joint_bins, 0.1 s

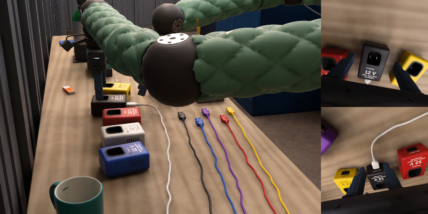R joints 87 14 -94 85 -106 68 -141, 869 168 72, 28 20 -94, -58 81 0, 38. L joints 80 33 -80 72 81 -91 -107, 966 235 73, 0 0 -100, 58 -82 0, 84. Torso joints 648. Camera 231 1052 479, 50 -77 -39, -84 -54 0

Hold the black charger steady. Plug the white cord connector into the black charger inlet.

130 130 129 132 129 130 129 88 130 128 129 128 129 126 128 196 128
